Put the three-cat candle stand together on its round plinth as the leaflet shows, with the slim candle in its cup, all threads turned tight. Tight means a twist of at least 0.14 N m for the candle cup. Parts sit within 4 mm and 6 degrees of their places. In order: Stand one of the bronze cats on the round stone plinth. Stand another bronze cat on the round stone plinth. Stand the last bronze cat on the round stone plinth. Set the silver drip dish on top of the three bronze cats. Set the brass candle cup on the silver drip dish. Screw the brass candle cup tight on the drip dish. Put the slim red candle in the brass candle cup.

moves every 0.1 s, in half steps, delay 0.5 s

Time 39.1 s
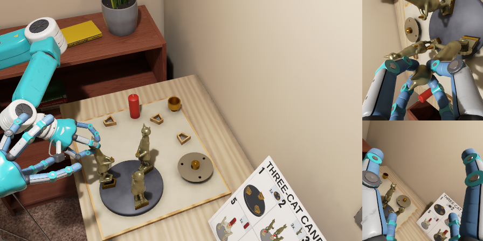C547 R443634357561506579575525439126t500427623i572500623m500572623r428500623e416678261 L446700408572568514469550419019t500516622i515500622m500484622r485500622e408658472

L498508501m502519490
L498496501500500500500m502518490
Lm502518490
Lm502518490
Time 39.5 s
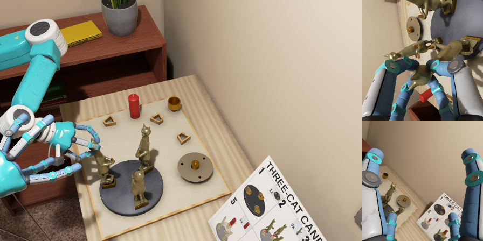C547 R443634357561506579575525439126t500427623i572500623m500572623r428500623e416678261 L446702408575565516471553420019t500516622i515500622m500484622r485500622e409658471

Lm502518490
Lm502518490
Lm502518490
L497494499m502518490
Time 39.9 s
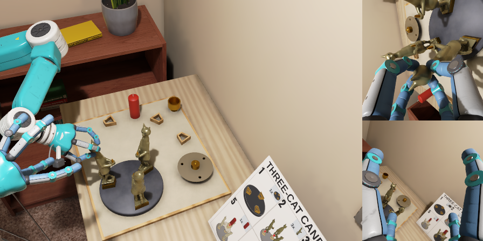C547 R443634357561506579575525439126t500427623i572500623m500572623r428500623e416678261 L446703408575565516471553420018t500516622i515500622m500484622r485500622e409659471

L497490499m502518490
L498486501m502518490
L498486501m503518490
L497486499m503518490
Lm503518490
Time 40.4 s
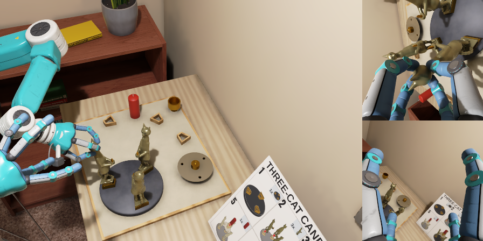C547 R443634357561506579575525439126t500427623i572500623m500572623r428500623e416678261 L446702408575564516471553420018t500516622i515500622m500484622r485500622e409659471

Lm503519490
Lm503519490
Lm503519490
Lm503519490
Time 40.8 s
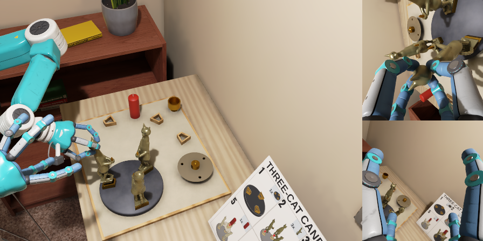C547 R443634357561506579575525439126t500427623i572500623m500572623r428500623e416678261 L446701408575564516471553420018t500516622i515500622m500484622r485500622e409658471

L496500501501500497500m503519490e499496498
L498502501m503519490e498488494
L498502501503500495500m503519490e498486494
L498502501m503519490e498488494
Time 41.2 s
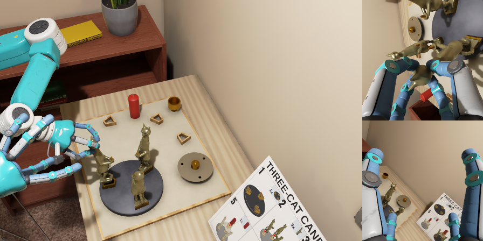C547 R443634357561506579575525439126t500427623i572500623m500572623r428500623e416678261 L446700408575565516471553420018t500516622i515500622m500484622r485500622e409657471

L498504501m503519489e499492496
L498506501m503519489
L498506501m503519489
L497506499t501487493m503519490
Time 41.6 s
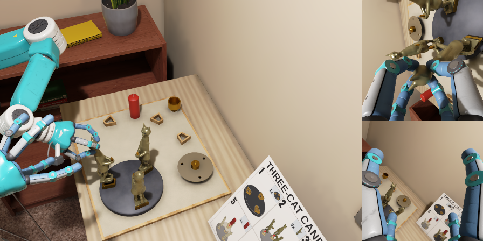C547 R443634357561506579575525439126t500427623i572500623m500572623r428500623e416678261 L446701408576563516472554420018t500516622i515500622m500484622r485500622e408656471

L497506499t501487493m503519490
L497506499t501487493m503519490
L498506501t501487493m503519489
L498506501t501487493m503519489
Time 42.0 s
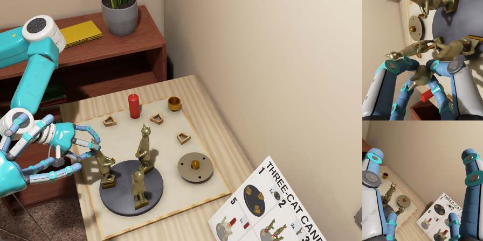C547 R443634357561506579575525439126t500427623i572500623m500572623r428500623e416678261 L446703409576562517473554421018t500516622i515500622m500484622r485500622e408655470

L497506499t501487493m503519489
L497504499t501487493m503519489
L498504501t501487493m503519489
L498496501t501487493m503519489
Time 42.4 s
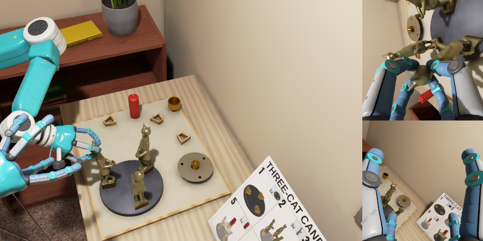C547 R443634357561506579575525439126t500427623i572500623m500572623r428500623e416678261 L446705408576562517473554421018t500516622i515500622m500484622r485500622e409656470

Lt501487493m503519489r515500492
Lt501487493m503519489
Lt501487493m503519489
Lt501487493m503519489
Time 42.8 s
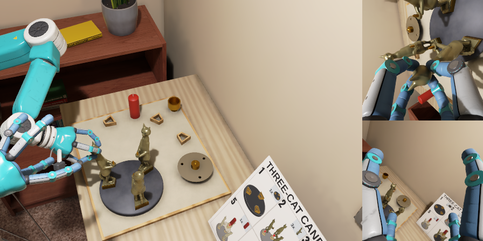C547 R443634357561506579575525439126t500427623i572500623m500572623r428500623e416678261 L446706408577562517473555421018t500516622i515500622m500484622r485500622e409657469

Lt501487493m503519489
Lt500493497i489500495m502511495r509500496
Lt500499500i499500500m500501500r501500500
L496496499t500501500i501500500m500499500r499500500
Lt500502500i502500500m500498500r498500500
Lt500503499i503500499m500497499r497500499
Lt500507500i507500500m500493500r492500500
Lt500518500i516500501m500484501r483500501
Li517500501m500483501r482500501
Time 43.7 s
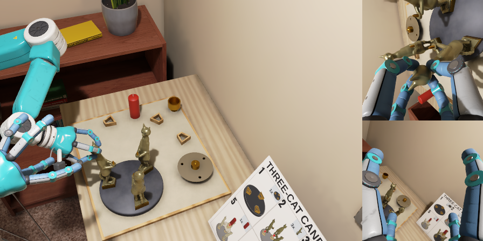C547 R443634357561506579575525439126t500427623i572500623m500572623r428500623e416678261 L446706408576562517473554421019t500516622i516500622m500484622r485500622e409657470

L491490499
L475478495t500504500
L455462489e491452484
L436446485496504501500e478420484
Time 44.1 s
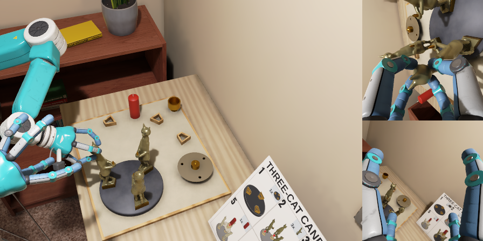C547 R443634357561506579575525439126t500427623i572500623m500572623r428500623e416678261 L446706408576562517473554421027t500521622i520500622m500480622r481500622e409657470

L434432485492510501500i501500500e469418501
L448426487484518503500e467442534
L470420493478524505500
L496414495477528505500e468494577
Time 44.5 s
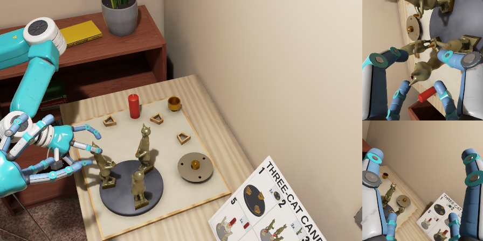C547 R443634357561506579575525439126t500427623i572500623m500572623r428500623e416678261 L444704408576562517473555421059t500537623i536500623m500464623r464500623e409655469

L516412497477530505500e468510579
L529414499477530505500e470516572
L534424500480524504500
L528446502488514502500
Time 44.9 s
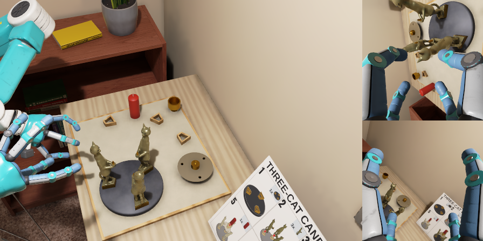C547 R443634357561506579576525439126t500427623i572500623m500572623r428500623e416678261 L431690405577564506466549420060t500537623i537500623m500463623r463500623e403640470

L516468499494506500500
L506484500
hold
L500498500500500500500
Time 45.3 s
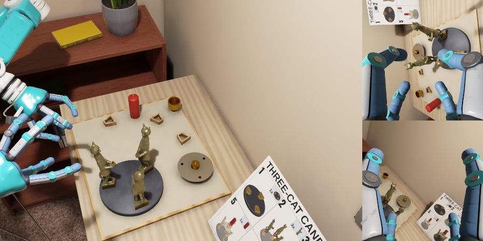C547 R443634357561506579576525439126t500427623i572500623m500572623r428500623e416678261 L433674404573565482449535421060t500537623i537500623m500463623r463500623e396640487

hold
hold
hold
hold
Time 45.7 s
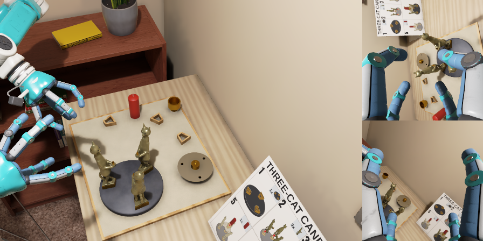C547 R443634357561506579575525439126t500427623i572500623m500572623r428500623e416678261 L438664403570564469442527424060t500537623i537500623m500463623r463500623e394641490

B503500493
B508500479
B514499461
R501498496 B520498447
L503500497 B524497439
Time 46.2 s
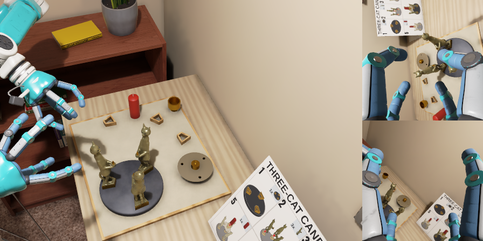C547 R443634357561506579575525439126t500427623i572500623m500572623r428500623e416678261 L438664403570564469442527424060t500537623i537500623m500463623r463500623e394641490

B526496437
R498498501 L499498498 B526494440
B525491451
B523490464
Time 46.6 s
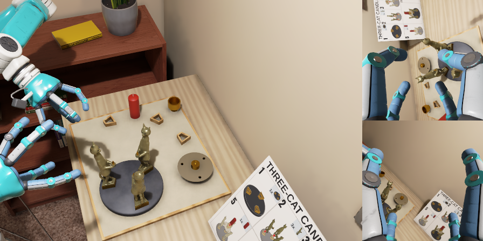C547 R444633352566506575572525435126t500427623i572500623m500572623r428500623e413678258 L442664399568564465437527427060t500537623i537500623m500463623r463500623e404641488

R501498502 B518488476
L499496503 B513487491
R497496503 L495496506 B507485503
hold
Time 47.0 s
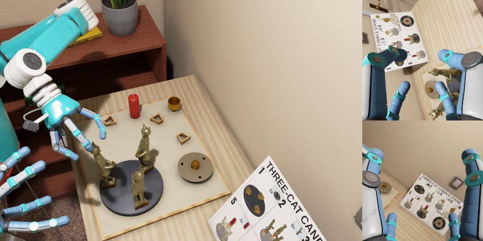C547 R446634331581506558555525421126t500427623i572500623m500572623r428500623e393678246 L455664377559564451422527443060t500537623i537500623m500463623r463500623e437641472

hold
hold
hold
L500498500
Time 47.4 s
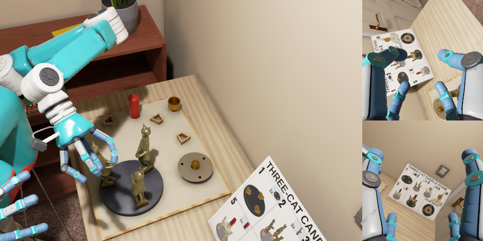C547 R447634320587507548545525414126t500427623i572500623m500572623r428500623e384678242 L461665364552565444416527453060t500537623i537500623m500463623r463500623e455641461

hold
hold
hold
hold
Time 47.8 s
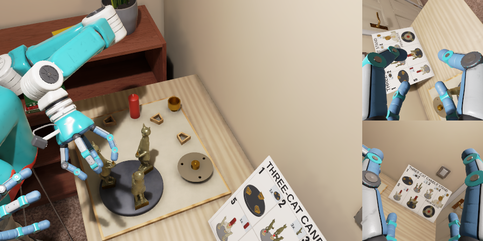C547 R447634321587506549546525415126t500427623i572500623m500572623r428500623e386678243 L461664366553564445417527452060t500537623i537500623m500463623r463500623e454641463

L501494504t500496500i495500500m500505500r505500500 B500500500
L507492510
L519502526501496504500t500496500i495500500m500505500r505500500
L536518541501490508500t500499500i498500500r502500500
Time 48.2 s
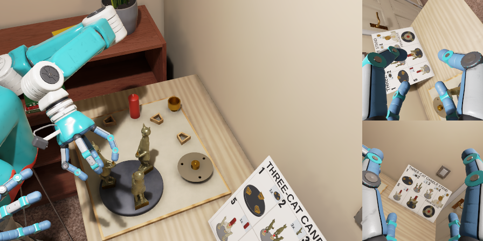C547 R448634321587506549546525415126t500427623i572500623m500572623r428500623e386678243 L461664366553564445417527452060t500537623i537500623m500463623r463500623e454641463

L547532550500480515500t500494499i491500498m500509498r509500498
L547538554500472519500t500498500i497500499m500503499r503500499
L544538553500468521500t500492498i489500497m500511497r511500497
L545540551503468522500t500501501i503500501m500497501r497500501
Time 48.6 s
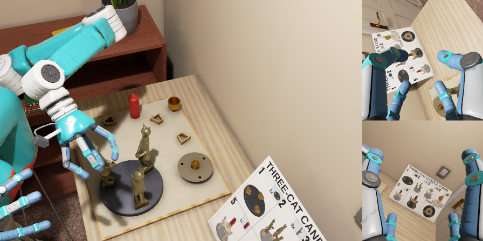C547 R448634321587506549546525415126t500427623i572500623m500572623r428500623e386678243 L462664366553564445417527452057t500535623i535500623m500465623r465500623e453641464

L545542549503468522500
L545542549500468521500
L542542547500468521500
L542542547503468522500
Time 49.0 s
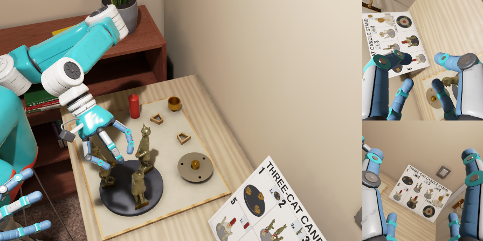C547 R448634321587506549546525415126t500427623i572500623m500572623r428500623e386678243 L471670377553570452422520441044t500530622i528500622m500472622r472500622e453646472

L542544547503468522500
L542544547500468521500
L542546547500468521500
L542544546502470520500
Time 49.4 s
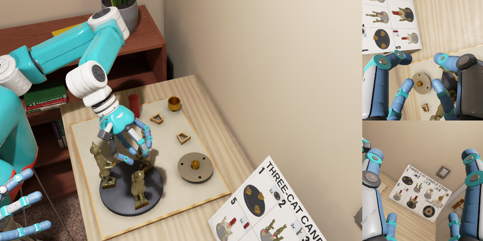C547 R448634321587506549546525415126t500427623i572500623m500572623r428500623e386678243 L482680388551579466436508424046t500530623i530500623m500471623r470500623e454650476

L542546546503470522500
L542548546501468523500
L542550546500468521500
L541548544502468520500
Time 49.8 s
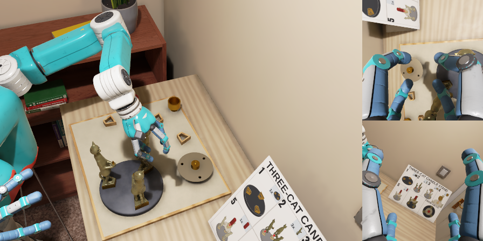C547 R448634321587506549546525415126t500427623i572500623m500572623r428500623e386678243 L491691398543588479456500410047t500530623i530500623m500470623r470500623e454655479

L539550542502468520500
L539554542502470520500
L539554542500470521500
L535558539500468521500
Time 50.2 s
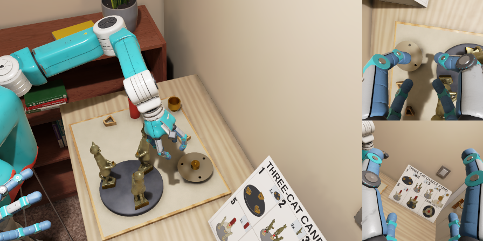C547 R448634321587506549546525415126t500427623i572500623m500572623r428500623e386678243 L499700407533594488475496403047t500530623i530500623m500470623r470500623e455660480

L534564535502470520500
L531570532502476518500
L520560523501484510500
L511544513
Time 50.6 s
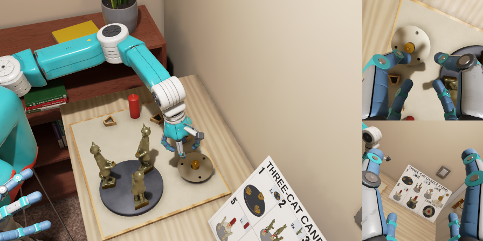C547 R448634321587506549546525415126t500427623i572500623m500572623r428500623e386678243 L508712417519598496499496400047t500530623i530500623m500470623r470500623e457666477

L504520505500498500500
hold
hold
hold
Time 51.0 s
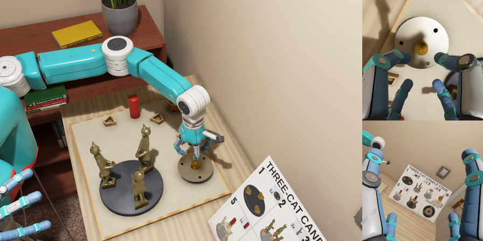C547 R448634321587506549546525415126t500427623i572500623m500572623r428500623e386678243 L517729426501600499524499403047t500530623i530500623m500470623r470500623e459673471

hold
hold
L499502492500502500500
L501510485
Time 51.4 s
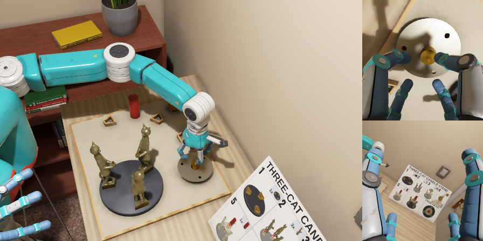C547 R448634321587506549546525415126t500427623i572500623m500572623r428500623e386678243 L518735428500600500528500404047t500530623i530500623m500470623r470500623e460676470

L502522487500502500500
L499532492
L499532496
L497528499
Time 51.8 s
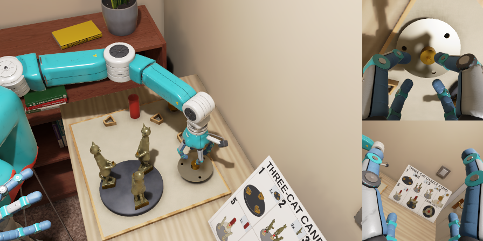C547 R448634321587506549546525415126t500427623i572500623m500572623r428500623e386678243 L518735428500600500527500404047t500530623i530500623m500470623r470500623e460676470

L498516501
hold
L498496501499502498500
hold
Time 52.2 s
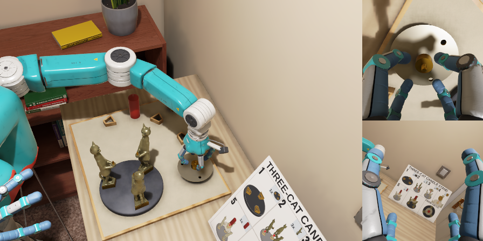C547 R448634321587506549546525415126t500427623i572500623m500572623r428500623e386678243 L519740425500600500526500403047t500530623i530500623m500470623r470500623e460679467

hold
L498498501t500495500i496500500m500504500r504500500
L499500503t500487500i488500500m500512500r511500500
Lm500512500r512500500
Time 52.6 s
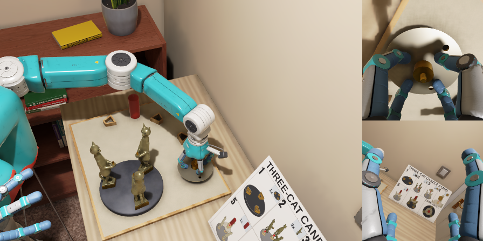C547 R448634321587506549546525415126t500427623i572500623m500572623r428500623e386678243 L519744425500600500526500403047t500530623i530500623m500470623r470500623e460681466

Lt500493500i488500500m500512500r512500500
Lt500500499i495500500m500506500r505500500
Lt500498499i499500499m500502499r501500499
Lt500490496i491500495m500510495r510500495
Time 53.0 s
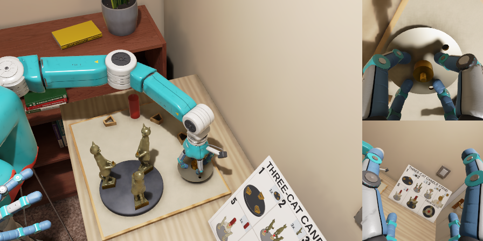C547 R448634321587506549546525415126t500427623i572500623m500572623r428500623e386678243 L519744425500600499525499403047t500530623i530500623m500470623r470500623e460681467

Lt500484493i482500490m500518490r519500490
Lt500481491i477500487m500524486r524500487
Lr523500487
Lt500483491
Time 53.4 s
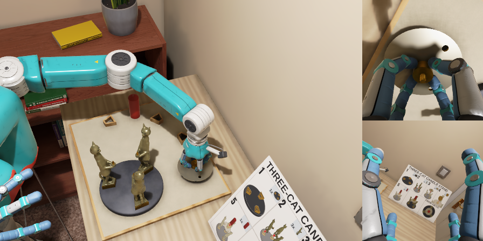C547 R448634321587506549546525415126t500427623i572500623m500572623r428500623e386678243 L519744425500600499525499403025t500520624i519500624m500481624r480500624e460681467

hold
L497494499
L497482499
L498468501
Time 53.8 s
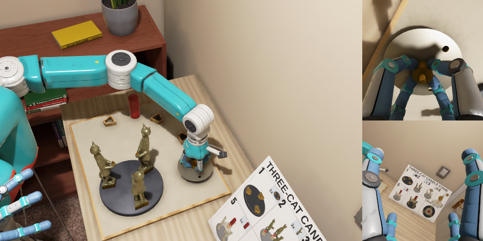C547 R448634321587506549546525415126t500427623i572500623m500572623r428500623e386678243 L519745425500600500525499403022t500518623i518500622m500482623r482500623e460681467

L498450501
L496434499
L493418498500498500500
L489408497500496500500
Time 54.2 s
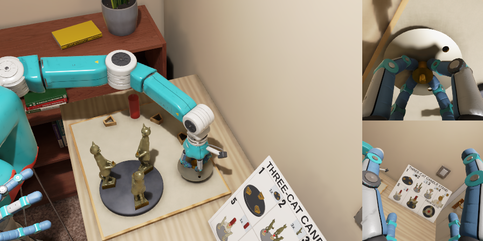C547 R448634321587506549546525415126t500427623i572500623m500572623r428500623e386678243 L519745425500600499525499403022t500518623i517500622m500482623r482500622e460681467

L482400495502494499500
L477400495502494499500
L470398491500494500500
L463402489500494500500
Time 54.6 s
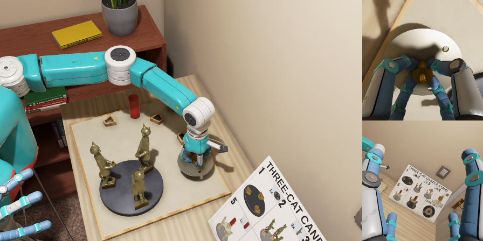C547 R448634321587506549546525415126t500427623i572500623m500572623r428500623e386678243 L518736425500600500525499403022t500518623i517500622m500482623r482500622e460677468

L455406485500494500500e488450508
L446410483500494500500e488450508
L439418479501494502500
L432426477500494500500e483454512
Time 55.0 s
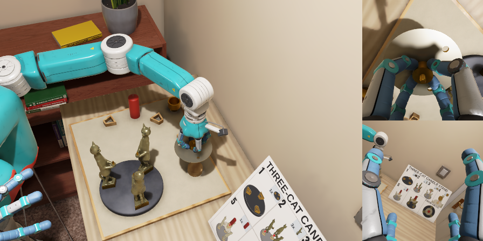C547 R448634321587506549546525415126t500427623i572500623m500572623r428500623e386678243 L516716424501600500529500404022t500518623i517500622m500482623r482500622e459667469

L425438475500496500500e479450513
L416446472498494501500e481458512
L411464470498494501500e487474511
L411480470500496500500e488482510
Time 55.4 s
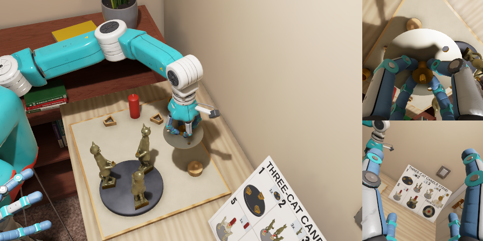C547 R448634321587506549546525415126t500427623i572500623m500572623r428500623e386678243 L506696421501600500533500406022t500518623i517500622m500482623r482500622e457656472

L418502473500496500500
L431518476500496500500
L450530482501496502500
L467534487
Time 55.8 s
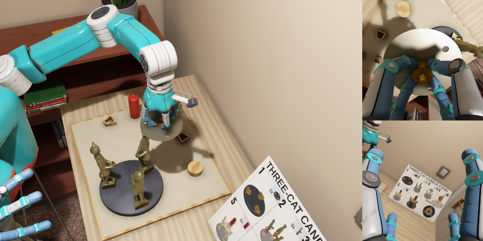C547 R448634321587506549546525415126t500427623i572500623m500572623r428500623e386678243 L493684416500600500536500407022t500518623i517500622m500482623r482500622e453647474

L481532493
L491526497
L496514499
hold
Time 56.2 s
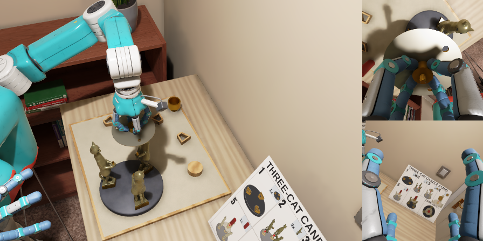C547 R448634321587506549546525415126t500427623i572500623m500572623r428500623e386678243 L473683410501600500540500408022t500518623i517500622m500482623r482500622e451645476

hold
hold
L497510499497498499500
L499526496496496499500
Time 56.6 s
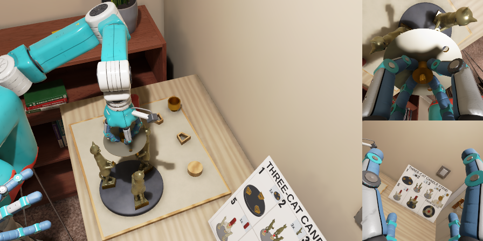C547 R448634321587506549546525415126t500427623i572500623m500572623r428500623e386678243 L468690408500600500541500409022t500518623i517500622m500482623r482500622e452647477

L499538496
L499546496498498501500
L497556499i479500489m500524486
L498560501
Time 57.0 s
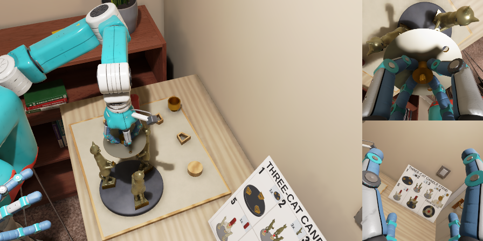C547 R448634321587506549546525415126t500427623i572500623m500572623r428500623e386678243 L468691408500600500541500409022t500518623i517500622m500482623r482500622e452648477

L498552501
L497538499
L497516499
L498502501
